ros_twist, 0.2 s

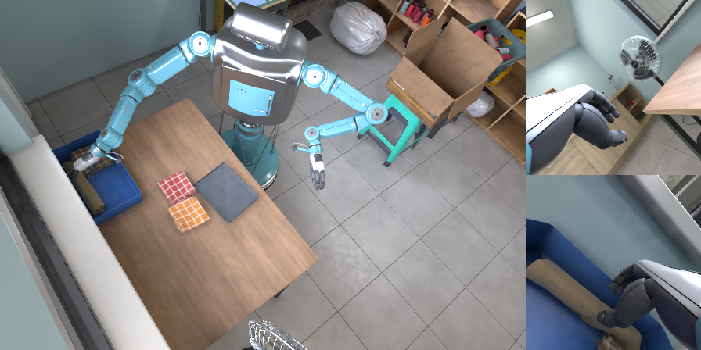R 663 -574 70, 29 -24 -93, 72 -58 37, 45, tips 15 17 124, 21 77 125, 4 77 125. L 426 379 114, 59 26 -77, -70 -31 -64, 28, tips 15 -25 125, 21 -68 125, 4 -68 125. Base. Camera 1244 135 1505, -50 0 -87, -23 97 13

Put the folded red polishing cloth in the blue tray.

right_twist: {linear: {x: -0.023, y: 0.022, z: 0.062}, angular: {x: 0.00, y: 0.00, z: 0.00}}
right_gripper: {position: 0.046}
right_thumb: {thumb_x: 0.000, thumb_y: 0.000, thumb_z: 0.000}
right_index: {index_x: 0.000, index_y: 0.000, index_z: 0.000}
right_middle: {middle_x: 0.000, middle_y: 0.000, middle_z: 0.000}
left_twist: {linear: {x: 0.000, y: 0.000, z: 0.000}, angular: {x: 0.00, y: 0.00, z: 0.00}}
left_gripper: {position: 0.028}
left_thumb: {thumb_x: 0.000, thumb_y: 0.000, thumb_z: 0.000}
left_index: {index_x: 0.000, index_y: 0.000, index_z: 0.000}
left_middle: {middle_x: 0.000, middle_y: 0.000, middle_z: 0.000}
cmd_vel: {linear: {x: 0.000, y: 0.000}, angular: {z: 0.00}}
